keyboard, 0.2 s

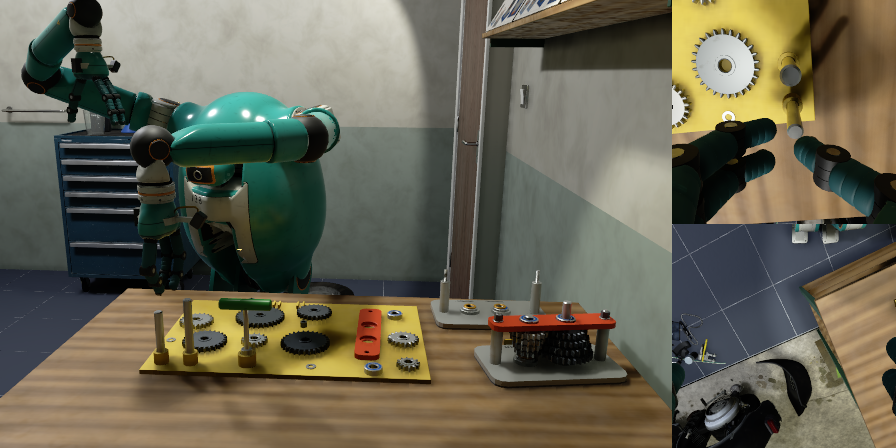R -562 106 1424, 0 100 0, 90 0 -44, 126, tips 0 -75 146, 12 74 147, -12 74 147. L -294 355 982, 0 100 1, -21 1 -98, 11, tips 0 15 144, 12 -13 146, -12 -13 145. Base. Camera 507, 0 24 97, 100 -1 0

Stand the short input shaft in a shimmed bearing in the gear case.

L> a9 f20 s3 z7 thumb 0 3 2 index 0 -5 1 middle 0 -5 1
